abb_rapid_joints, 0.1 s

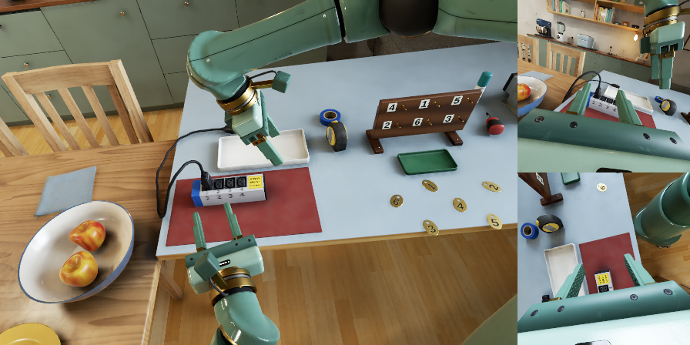R joints 85 26 -99 61 131 -123 41, 508 -273 189, -33 -25 -91, -60 80 0, 72. L joints 56 13 -104 79 -48 -55 -39, 521 -85 168, 79 -62 0, -62 -79 -1, 46. Torso joints 411. Camera 249 94 615, 43 -51 -75, -82 -56 -10
T_ROB_R: MoveAbsJ [84.7,26.5,-99.0,60.5,130.8,-122.9,40.7], vmax, fine, tool0;
T_ROB_R: g_MoveTo 72.0;
T_ROB_L: MoveAbsJ [56.1,13.1,-104.4,78.7,-48.0,-55.0,-39.0], vmax, fine, tool0;
T_ROB_L: g_MoveTo 45.9;
Set_torso [410.8];

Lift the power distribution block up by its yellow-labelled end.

T_ROB_R: MoveAbsJ [85.8,27.5,-99.1,62.7,131.1,-123.2,42.1], vmax, fine, tool0;
T_ROB_L: MoveAbsJ [58.4,15.2,-103.3,84.8,-43.5,-55.7,-44.1], vmax, fine, tool0;
Set_torso [387.3];
